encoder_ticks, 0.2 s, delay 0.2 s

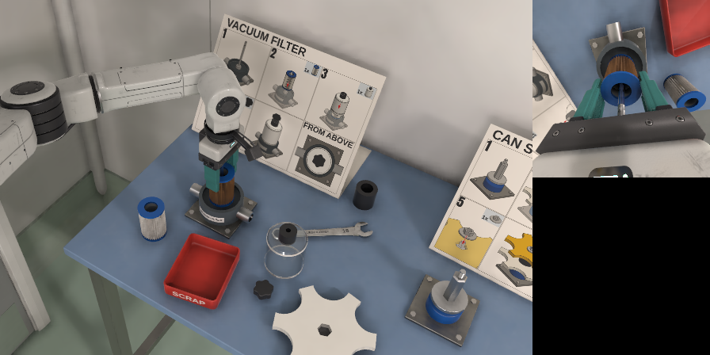R joints -27 75 84 67 -73 -90 -128, 905 -98 118, 0 0 -100, -100 2 0, 55. Torso joints 498. Camera 185 -575 1065, 60 31 -74, 51 -86 6
1741,2899,3000,2808,1214,1027,591,55,498

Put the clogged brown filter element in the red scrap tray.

1735,2944,2988,2828,1172,994,593,50,498
